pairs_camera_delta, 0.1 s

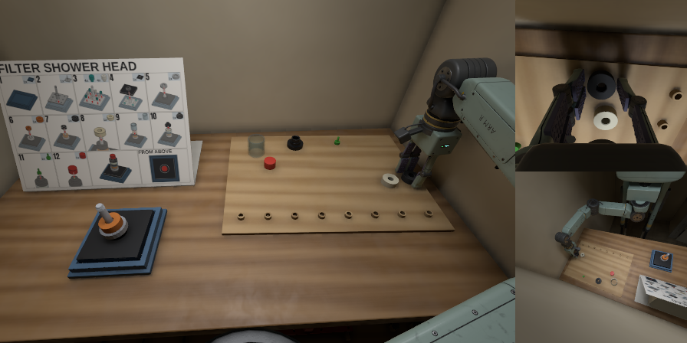R 390 6 624, 5 72 69, 9 68 -73, 44. Base. Head -3 43. Camera 463, 0 -73 -69

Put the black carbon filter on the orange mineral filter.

position x=+0 y=+0 z=+0 grip=-11
